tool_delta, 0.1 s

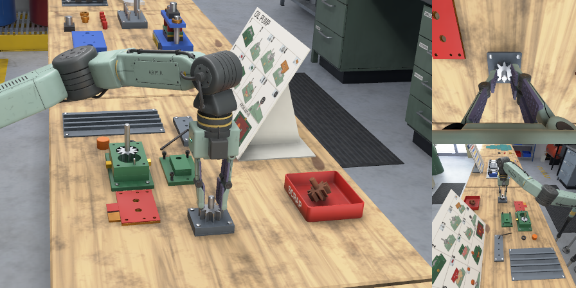R 16 607 1137, 0 100 0, 97 0 22, 27. Base. Camera 668, 2 40 92, 100 -4 0

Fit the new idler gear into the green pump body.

R500500503500500500500
